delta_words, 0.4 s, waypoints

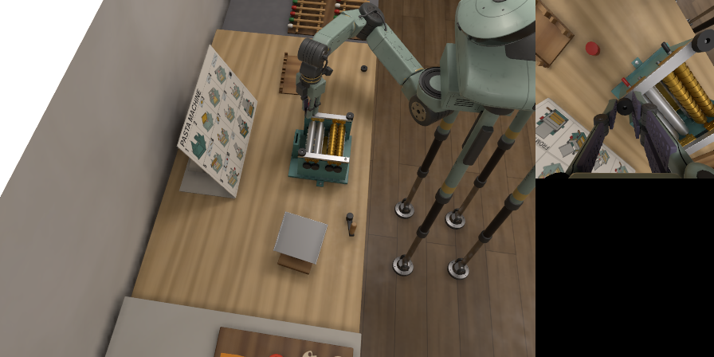R 109 1240 1049, 0 100 0, 63 0 -78, 23. Base. Camera 1387, -2 85 53, 100 2 0

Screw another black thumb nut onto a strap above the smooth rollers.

R down 1 near 1 cw 43 close 23 B500500500
